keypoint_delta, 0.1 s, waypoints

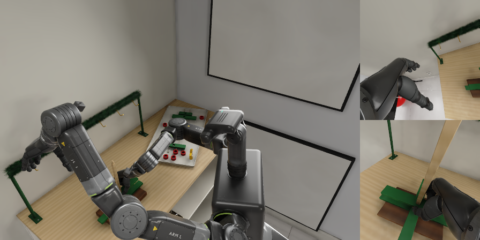R -290 937 758, -24 91 -34, -83 -1 56, 14, tips 16 27 124, 16 66 125, 7 45 63, -10 43 56, -22 42 51. L -396 552 548, 0 100 0, 98 0 -21, 96, tips 15 12 123, 21 -106 124, 4 -106 125, -13 -107 122, -28 -104 102. Base. Camera 1031, -1 58 82, 100 2 0

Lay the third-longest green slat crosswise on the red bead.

R500501500504499498497499503t500499500i501501500m500500500r500500500l500500500 L500500499500501501500500501 B501500500
